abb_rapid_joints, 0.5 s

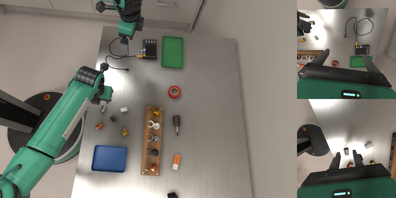R joints 85 0 -100 83 -95 80 -13, 530 129 75, 0 -1 -100, 99 12 0, 40. L joints 83 56 -71 98 -93 103 -139, 599 350 240, 0 0 -100, 0 100 0, 110. Torso joints 684. Camera 746 -71 820, -3 33 -94, 96 26 6
T_ROB_R: MoveAbsJ [84.7,0.1,-99.9,83.5,-94.7,79.9,-12.6], vmax, fine, tool0;
T_ROB_R: g_MoveTo 39.7;
T_ROB_L: MoveAbsJ [82.6,55.9,-71.5,98.0,-92.5,102.8,-138.8], vmax, fine, tool0;
T_ROB_L: g_MoveTo 110.0;
Set_torso [684.1];

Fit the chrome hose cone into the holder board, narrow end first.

T_ROB_R: MoveAbsJ [84.9,-4.6,-103.4,78.8,-94.6,84.9,-11.7], vmax, fine, tool0;
T_ROB_L: MoveAbsJ [82.6,55.9,-71.4,98.0,-92.5,102.8,-138.8], vmax, fine, tool0;
